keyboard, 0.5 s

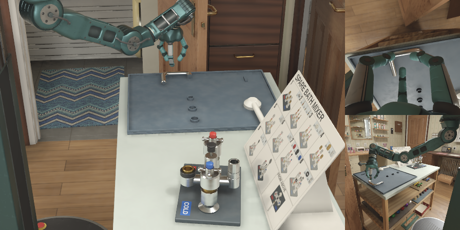R -6 877 2040, 6 99 11, 81 1 -58, 39, tips 0 -28 152, 24 14 152, -24 14 152. Base. Camera 956, 0 48 88, 100 1 0

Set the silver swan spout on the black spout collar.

> a2 f14 w5 q4
